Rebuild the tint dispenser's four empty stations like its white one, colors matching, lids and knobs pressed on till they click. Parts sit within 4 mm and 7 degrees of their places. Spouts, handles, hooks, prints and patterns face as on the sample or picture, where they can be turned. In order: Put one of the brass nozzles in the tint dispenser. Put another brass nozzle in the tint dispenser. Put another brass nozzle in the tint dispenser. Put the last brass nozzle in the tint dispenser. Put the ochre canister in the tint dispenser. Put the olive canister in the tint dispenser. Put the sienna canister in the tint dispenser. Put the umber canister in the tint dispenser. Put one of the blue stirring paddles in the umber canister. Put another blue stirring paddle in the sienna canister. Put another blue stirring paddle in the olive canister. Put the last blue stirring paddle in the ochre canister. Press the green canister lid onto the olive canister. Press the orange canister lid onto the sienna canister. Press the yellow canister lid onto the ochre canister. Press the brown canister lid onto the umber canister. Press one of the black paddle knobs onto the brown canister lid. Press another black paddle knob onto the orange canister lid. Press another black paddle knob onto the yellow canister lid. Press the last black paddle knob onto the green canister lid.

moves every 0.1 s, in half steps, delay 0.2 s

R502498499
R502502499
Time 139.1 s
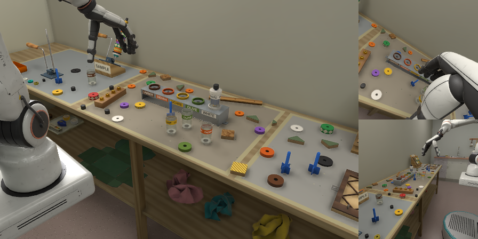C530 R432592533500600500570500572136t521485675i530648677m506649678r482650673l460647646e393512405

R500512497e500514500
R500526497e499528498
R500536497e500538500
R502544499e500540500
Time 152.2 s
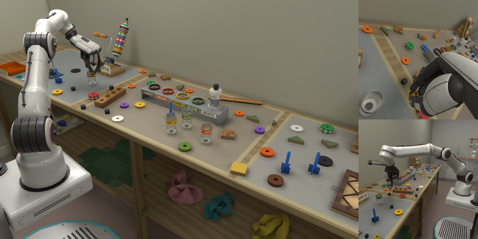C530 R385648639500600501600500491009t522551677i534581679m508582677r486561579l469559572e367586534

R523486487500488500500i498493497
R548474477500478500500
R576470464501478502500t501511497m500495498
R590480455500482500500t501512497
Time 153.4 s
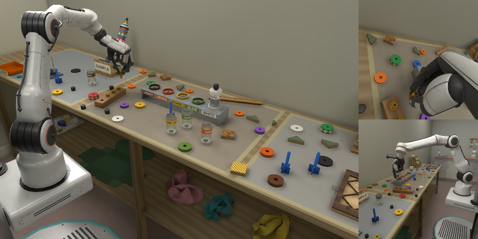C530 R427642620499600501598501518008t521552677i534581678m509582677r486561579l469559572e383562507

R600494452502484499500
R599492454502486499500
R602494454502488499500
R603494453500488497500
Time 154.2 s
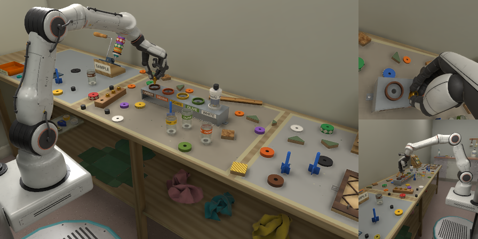C530 R472641600500600500592500538008t521552677i534581678m509582677r486561579l469559572e394557494

R600512455500482497500
R594520457502480499500
R566526467502486499500
R538528480502492499500
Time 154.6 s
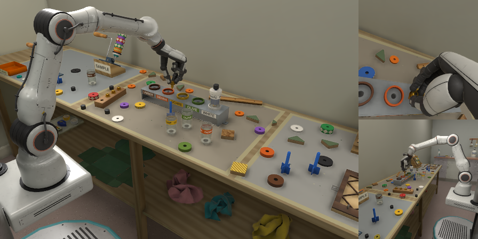C530 R494643590500600500587500549008t521552677i534581678m509582677r486561579l469559572e402559492

R512518493502496499500
R503504497
R499496498500500497500
Rt500507498i498494498m500497499
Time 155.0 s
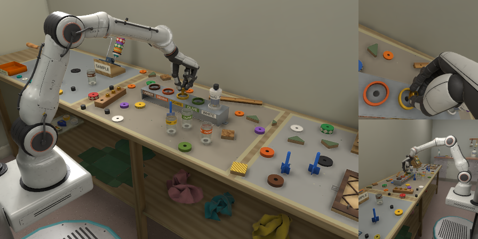C530 R504649586499600500583500556008t521552677i534581678m509582677r486561579l469559572e408561493

hold
hold
hold
R498498501
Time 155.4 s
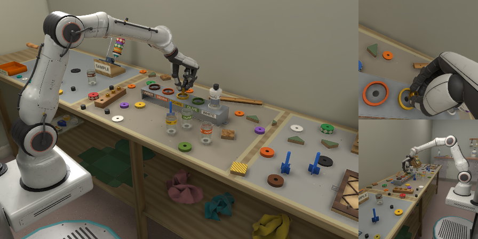C530 R504649586501600500583499556009t521551677i534581678m509582678r486561579l469559572e407561492

hold
R497498500
hold
hold
hold
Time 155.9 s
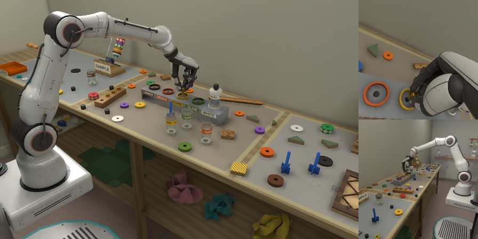C530 R504649586501600500583499556009t521551677i534581678m509582678r486561579l469559572e407561493

R500508497
R500520497
R500524497
R500522497
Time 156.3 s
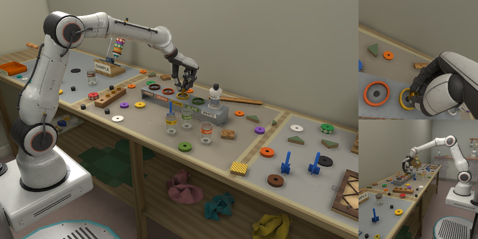C530 R504650586501600500583499556009t521551677i534581678m509582678r486561579l469559572e407561493

R500518497
R499516498
R499508498
hold
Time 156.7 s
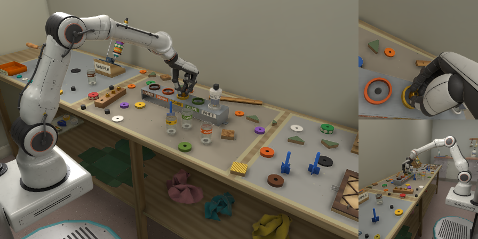C530 R504655586501600500583499556009t521551677i534581678m509582678r486561579l469559572e408562494

hold
R499500498t500506498i499496499m500498499
Rt500502500i500499500m500499500
Rt500499500i500501500m500501500
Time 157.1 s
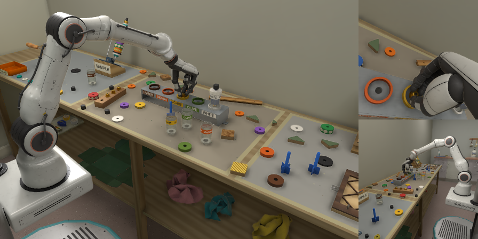C530 R504656586501600500583499556009t521551677i534581678m509582678r486561579l469559572e409562494

Rt500499500i500502500m500502500
Rt500499500i500503500m500503500
Rt500498500i500503500m500504500
Rt500496500i500505500m500505501
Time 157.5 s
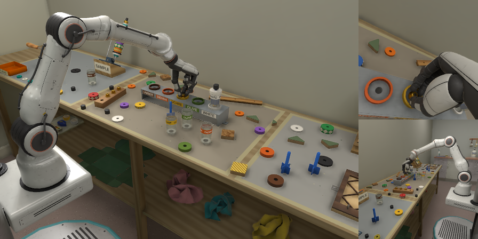C530 R504656586501600500583499556011t521550677i533581678m509582677r486561579l469559572e409562494

Rt500495500i500506500m500505501
Rt500495500m500505501
Rt500495500i501505501m500505501
Rt501495500
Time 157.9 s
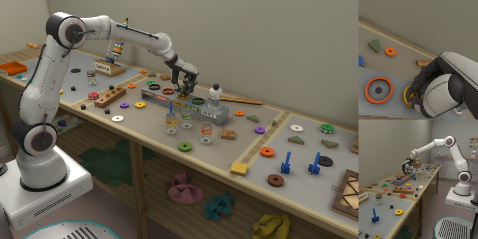C530 R504656586501600500583499556015t521548676i533585677m509585677r486561579l469559572e409562494

Rt501495501m500504502
R499500498t501498501i501503501m500503501r500496515l501496512
Rt501504500i500499500m501500500r500496513l501497511
Rt501508498i500497499m500497499r500499506l501499505
R499498498t501510497i499496499m500496499r500500497l501501498
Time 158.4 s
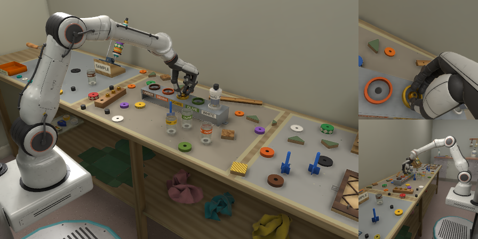C530 R504656586501600500583499556018t521547676i533585677m508587677r486558587l470556578e408562494

R497482500500504500500t500504499i500499500m500499500r500500497
R490464500500512500500t500494501i500505501m500504501r500500502l500499502
R464464509500522500500t499487503i501508501m500507502r500500503l500498504
R434472520500530500500r500500503
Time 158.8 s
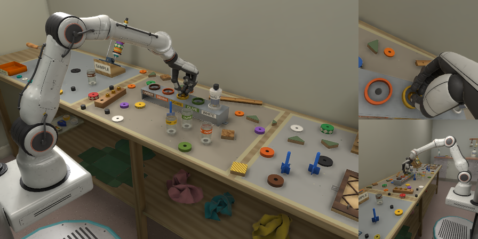C530 R504654586501600500584499554007t522555674i533583677m509584676r486557588l470556579e408562494

R410478529500530500500r500500503l500500503
R400486529499526498500r500500503
R396490530497522500500
R391494531498518501500
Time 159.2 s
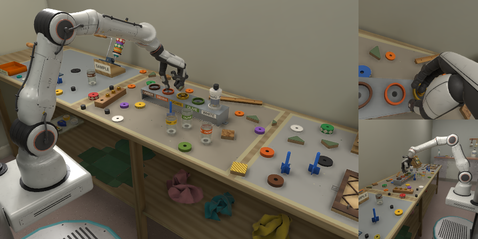C530 R489648591501600502594499535026t521543677i534590678m509591678r486557592l470555584e401559493

R393496533498516501500
R391498531498516501500
R391496531498514501500
R394498531500514503500
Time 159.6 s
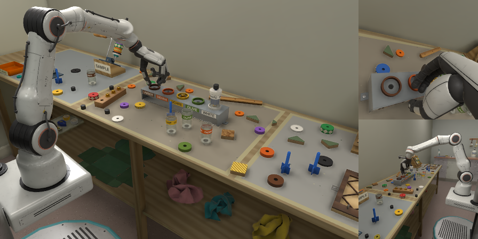C530 R466647598501600501598498521027t521543677i534590678m509591678r486557594l469555585e393557494

R394500531500516503500
R395504529497516503500
R393506530498518501500
R396510530500522503500
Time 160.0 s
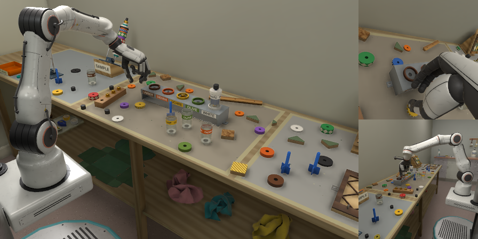C530 R446647604501600502599498511027t521543677i534590678m509591678r486557594l469555585e387558498

R399518531500526503500
R406524527500530503500
R433530518500524503500
R461532509500514503500
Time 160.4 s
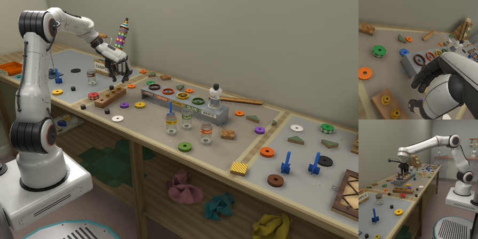C530 R421650612502600501600499491027t521543677i534590678m509591678r486557594l469555585e381562507

R484520503
R494506499
hold
hold
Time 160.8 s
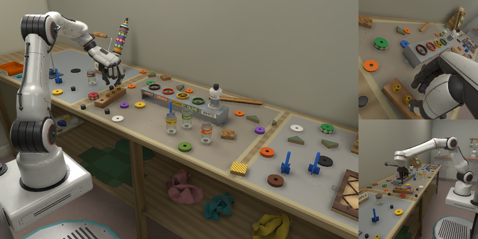C530 R413655615501600501598499481027t521543677i534590678m509591678r486557594l469555585e378567515

hold
hold
hold
R502498496
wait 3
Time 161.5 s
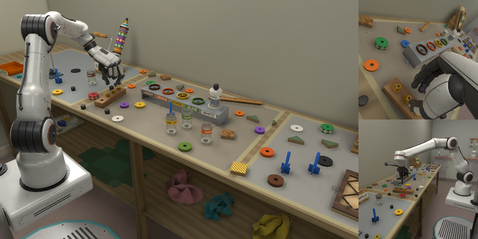C530 R413655614500600501598500482027t521543677i534590678m509591678r486557594l469555585e378567515

R500514497500502500500
R500532497
R500538497
R500532497
